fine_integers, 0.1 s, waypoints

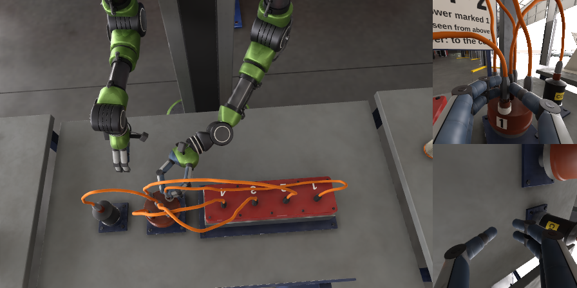R 394 -266 73, 46 -9 -88, 89 1 46, 26, tips 0 -22 145, 12 21 146, -12 21 147. L 516 -116 148, 91 -42 4, -42 -91 -8, 11, tips 0 15 144, 12 -13 145, -12 -13 145. Base. Camera 780 28 1040, -41 0 -91, 6 100 -3
39430,-26646,7343,19367,19078,3839,2569,0,-2189,14513,1152,2104,14636,-1152,2076,14687,51639,-11594,14777,19550,-5168,20640,1089,0,1463,14429,1151,-1349,14527,-1152,-1323,14503,0,0,0

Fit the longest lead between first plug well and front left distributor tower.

39489,-26631,7349,19439,19116,3947,2492,0,-2197,14509,1152,2115,14631,-1151,2064,14692,51619,-11559,13228,19694,-5046,20516,0,0,-906,13237,1151,851,13430,-1152,676,13504,51,-53,5
